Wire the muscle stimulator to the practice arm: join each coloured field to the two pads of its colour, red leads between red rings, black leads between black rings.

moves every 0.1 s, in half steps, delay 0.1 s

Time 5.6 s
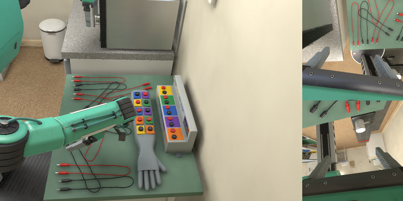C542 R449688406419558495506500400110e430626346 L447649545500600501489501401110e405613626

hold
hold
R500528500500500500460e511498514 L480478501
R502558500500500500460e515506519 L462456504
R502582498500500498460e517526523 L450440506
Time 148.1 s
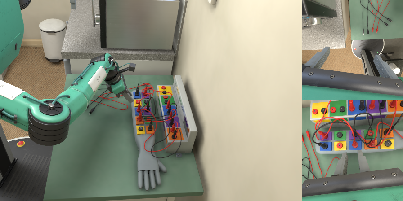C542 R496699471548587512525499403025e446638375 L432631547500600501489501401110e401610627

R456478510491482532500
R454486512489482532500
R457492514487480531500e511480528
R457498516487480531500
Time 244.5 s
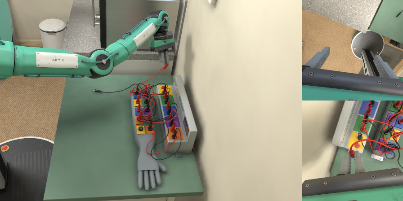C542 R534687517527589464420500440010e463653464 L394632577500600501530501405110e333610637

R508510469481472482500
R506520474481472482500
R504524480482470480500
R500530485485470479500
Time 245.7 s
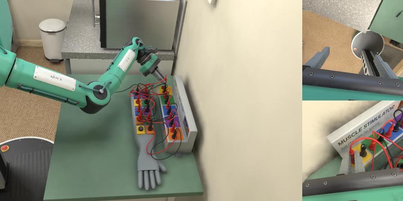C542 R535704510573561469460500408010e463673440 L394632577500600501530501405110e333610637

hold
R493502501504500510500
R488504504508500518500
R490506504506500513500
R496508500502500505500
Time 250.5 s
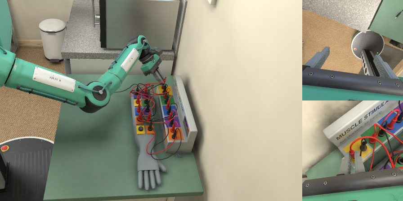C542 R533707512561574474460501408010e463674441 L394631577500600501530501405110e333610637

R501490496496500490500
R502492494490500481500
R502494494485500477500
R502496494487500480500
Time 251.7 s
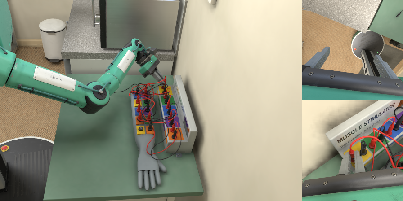C542 R535706511573561467460499408010e462674441 L394631577500600501530501405110e333611637

hold
hold
hold
hold
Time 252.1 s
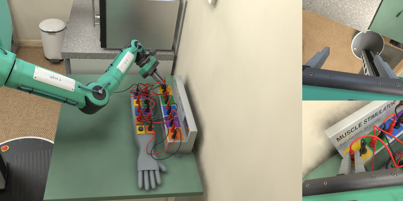C542 R534708511573560468460499408010e462675441 L394632577500600501530501405110e333611637

R500512496
R500522496
R500526496
R500528496
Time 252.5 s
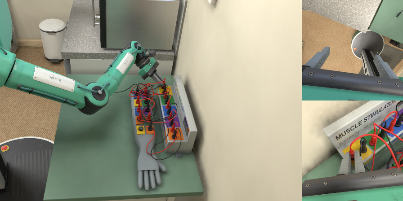C542 R534709511573560468460499408010e461676441 L394631577500600501530501405110e333610637

R500526496
R500522496
R500510496
R500498496e506490500
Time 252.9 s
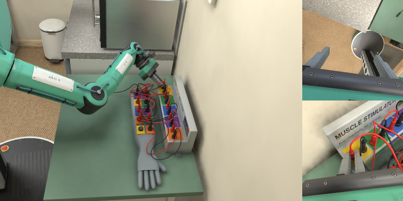C542 R534710511574559467460499408011e461676442 L394631577500600501530501405110e333610637

R500494496e506490500
hold
hold
hold
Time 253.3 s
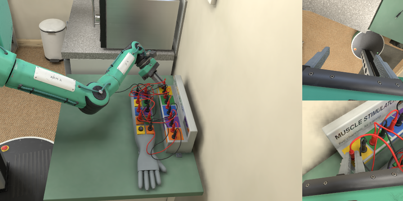C542 R534710511572561468460498408011e461675441 L395632577500600501530501405110e333610637

R499494497498500499515
hold
hold
hold
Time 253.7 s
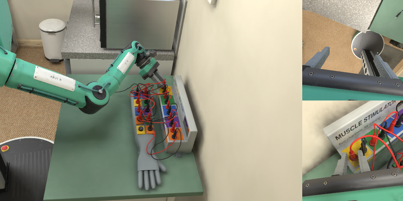C542 R534709511572561467460498408026e462675441 L394631577500600501530501405110e333610637

R496496499
R483478504502500501500
R468456509504500506500
R458444513508498518500
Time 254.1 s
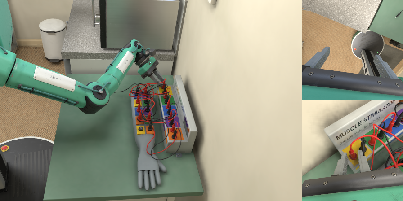C542 R532707512572561468460498408026e462675441 L395632577500600501530501405110e333610637

R452446513512496529500
R446450511516494535500
R442456509516494536500
R437462507514494536500e502494505
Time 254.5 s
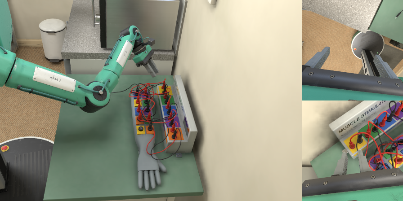C542 R524697514561575475463499407026e463674441 L394632577500600501530501405110e333610637

R433468506514494536500e500498506
R430476502513496537500e494508504
R426486501513496537500e504498495
R425494498511494537500e518480477
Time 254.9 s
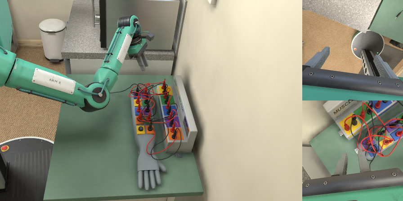C542 R508690516537592487468499405026e462674441 L394632577500600501530501405110e333610637

R424498496511494537500e521476470
R425504494513494537500e512488470
R424508496513494537500e505500476
R426514496510496539500e503502475
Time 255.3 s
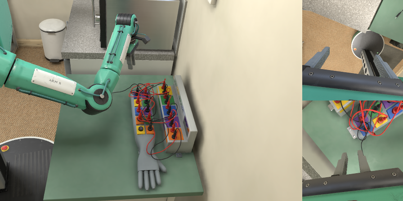C542 R493690516512599496472500404026e465671435 L394631577500600501530501405110e333610637

R428520497510496539500e504500474
R431526496510494539500e504498469
R433532495510494539500e503500467
R438540495509494538500e502502468
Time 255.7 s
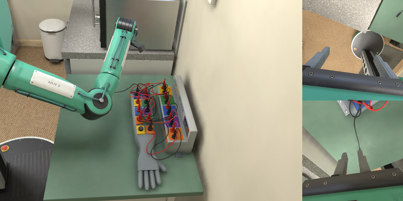C542 R480694516488599502476500403026e466671429 L394631577500600501530501405110e333610637

R441546496509494538500e501502470
R447554498509494538500e496510477
R454558497508496540500e484528487
R462564498508496540500e475544499
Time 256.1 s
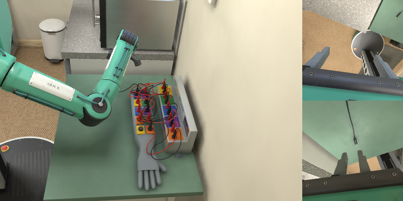C542 R466705515459591508481499402026e466672423 L394632577500600501530501405110e333610637

R470564499509494538500
R478558500507494531500
R487544499506496524500
R493524497503498514500
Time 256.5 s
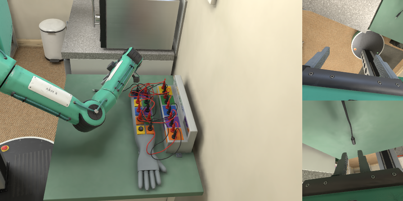C542 R461716516439578510484500401026e460681424 L394631577500600501530501405110e333611637

R497508497
hold
hold
R484512498
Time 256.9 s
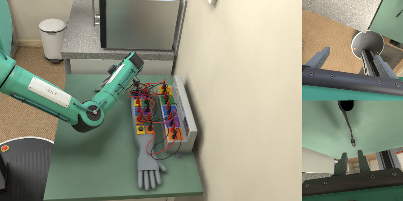C542 R460720516434574510485500401026e459683425 L394631577500600501530501405110e333611637

R470526499
R464536499
R468536498
R477536497
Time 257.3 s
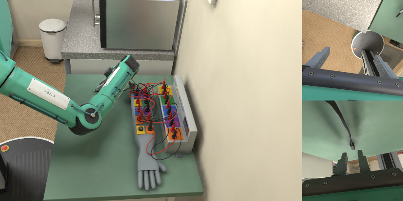C542 R456725516434574510485500401026e457686424 L394632577500600501530501405110e333611637

R487532499
R494518498
R496506499
R499500497
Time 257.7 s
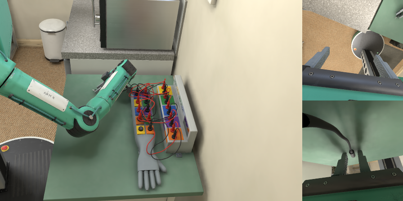C542 R452731516434574510485500401026e454689423 L394632577500600501530501405110e333611637

hold
R499498497500498500475
hold
hold
hold
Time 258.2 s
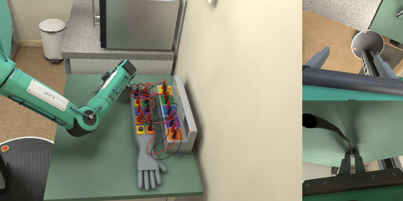C542 R452731516434574510486500401011e455689424 L394632577500600501530501405110e333611637

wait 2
R502464494498500488500
R506428490498498478500
R521408474497494469500
R534414453495494464500e543440463
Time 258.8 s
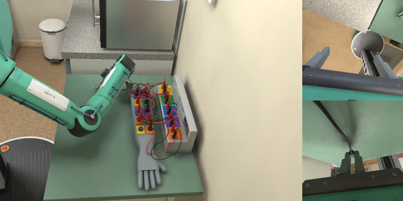C542 R453724515440579509486500401010e457686422 L395632577500600501530501405110e333611637

R549426438494494461500e552418445
R556442430496494462500e544420438
R559452427496494462500e530436436
R558454424497492460500
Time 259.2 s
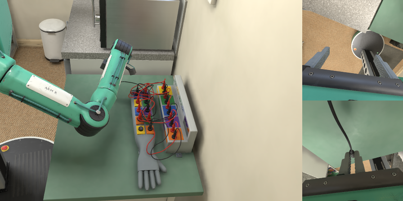C542 R463709504463593504491500400010e466671411 L394632577500600501530501405110e333610637

R558452424497492460500
R557454426498494461500
R557456426498494461500
R556456423498494461500
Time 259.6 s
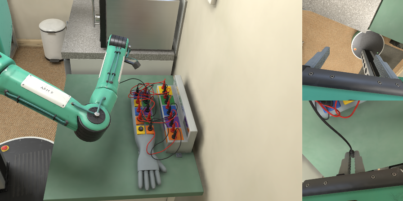C542 R475700489491600501496500400010e469661397 L394631577500600501530501405110e333611637

R557456422498494461500
R556460423498494461500
R556468423500494461500e477464422
R558474420501494460500
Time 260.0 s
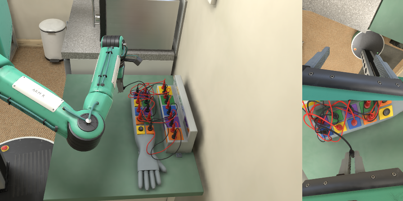C542 R486692475516599500500500400010e466654382 L394631577500600501530501405110e333611637

R558480420501494460500
R558488420501494460500
R557506422501494460500
R553524426503494460500
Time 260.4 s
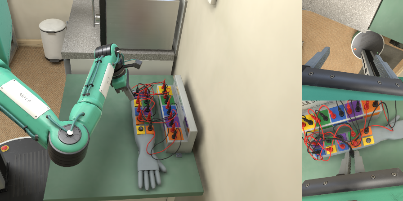C542 R500687457546589503505500400010e458648364 L394631577500600501530501405110e333611637

R540554443503494460500
R524576460504494463500
R508578480503496471500
R499564493503496482500
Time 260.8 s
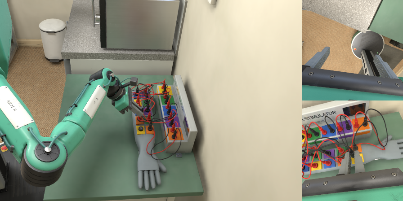C542 R509697444569573507510500400010e447651351 L394631577500600501530501405110e333611637

R496536500501498492500
hold
hold
R498498499
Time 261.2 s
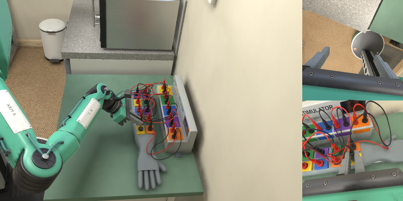C542 R509706444574566509512500401010e444655350 L395631577500600501530501405110e333611637

hold
R501504498501500503500
R503510497
R501510498501500503500
R498510499
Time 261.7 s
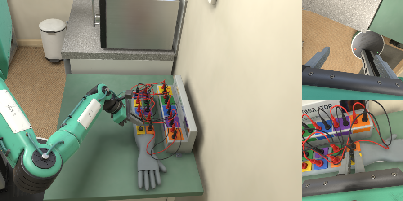C542 R509707443573567509512500401010e444655350 L394631577500600501530501405110e333611637

R498512499
R499514497
R498508499
hold
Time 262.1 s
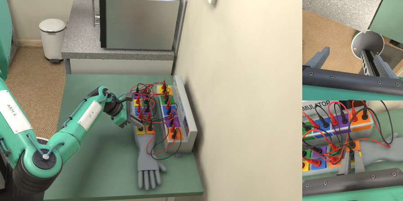C542 R510710443573568509512501401010e443656350 L394631577500600501530501405110e333611637

hold
R498512499
R498522499
R496526499
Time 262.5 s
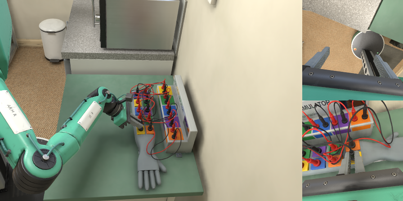C542 R510710443573567509511501401010e443656350 L394631577500600501530501405110e333611637

R496528499
R496524499
R498522499
R498510499
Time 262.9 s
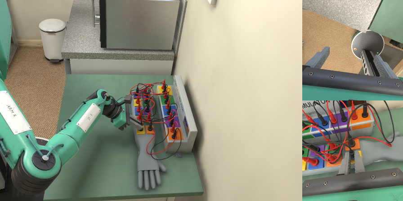C542 R509713443575566509512501401010e443658351 L394631577500600501530501405110e333611637

R498498499
R498496499
R498494499
hold
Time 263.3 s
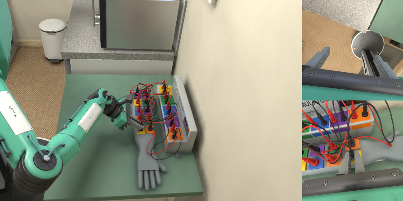C542 R510713443573568509512501401010e443657351 L395632577500600501530501405110e333611637

hold
R498494499500500500515
hold
hold
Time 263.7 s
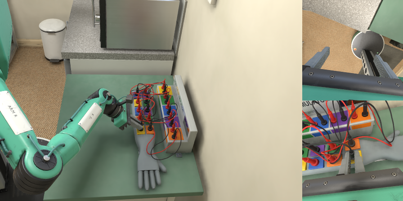C542 R510713443572568509512501401010e443657351 L395631577500600501530501405110e333611637

R496500499
R496498499
R486482497
R474460496
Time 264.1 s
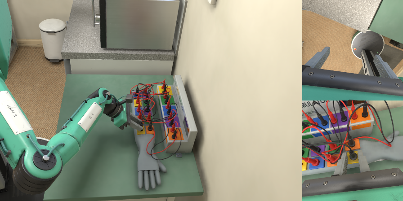C542 R509712443573568509512501401025e443657351 L394631577500600501530501405110e333611637

R461440495499500497500e497474486
R455426495
R455418495
R460416493
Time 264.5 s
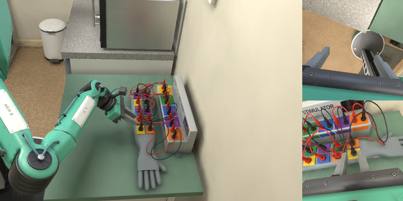C542 R503701443573567509512500401025e442652347 L394631577500600501530501405110e333611637

R467412496501500498500
R475412497
R486424499
R494440498499500497500e508476501
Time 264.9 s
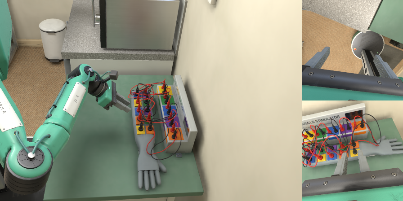C542 R496683442574567509512500401025e441646345 L394631577500600501530501405110e333611637

R496466499
hold
hold
hold
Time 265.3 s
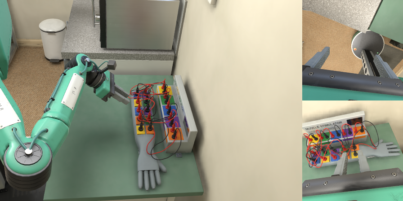C542 R495675442574566509512500401025e442643345 L394631577500600501530501405110e333610637

hold
hold
R500500500
hold
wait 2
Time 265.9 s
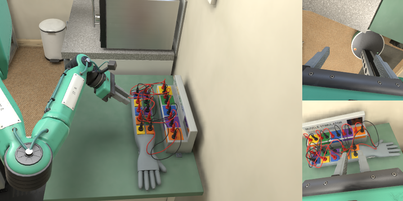C542 R495675442574566509512500401025e442643345 L394631577500600501530501405110e333610637

hold
hold
hold
hold
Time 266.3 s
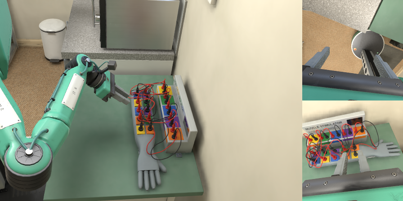C542 R495675442574566509512500401025e442643345 L394631577500600501530501405110e333610637

hold
hold
hold
hold
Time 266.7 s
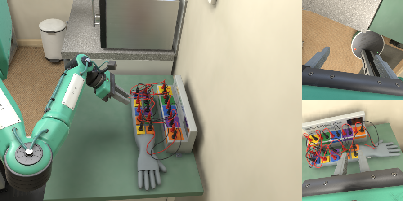C542 R495675442574566509512500401025e442643345 L394631577500600501530501405110e333610637

done
